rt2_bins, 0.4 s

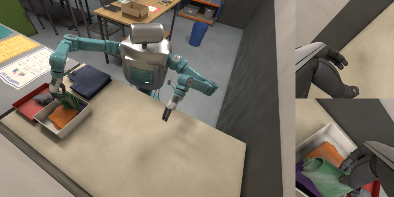R 613 -373 981, -19 -4 -98, 96 -23 -18, 6, tips 8 38 123, 20 56 124, 5 62 125. L 550 279 992, 20 -4 -98, -96 20 -21, 55, tips 15 -12 124, 21 -82 125, 5 -82 125. Base. Camera 1004 244 1684, -60 -12 -79, -29 96 7

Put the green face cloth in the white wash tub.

0 139 125 108 130 141 128 255 128 128 128 128 128 128 128 128 128 128 128 128 128 128 128 107 128 128 128 128 128 128 128 128 128 128 128 128
